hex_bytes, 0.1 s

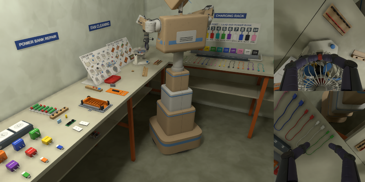R 567 540 2179, 0 100 0, -96 0 -27, 52, tips 0 -35 146, 0 34 147. L 94 595 2221, 1 100 -1, 26 -2 -97, 10, tips 0 15 129, 0 -11 130. Base. Camera 1587, -2 46 89, 100 4 0

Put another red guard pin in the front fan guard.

800800800800800800961800800800800800800805807814800800800FFF800800800800800800800800800
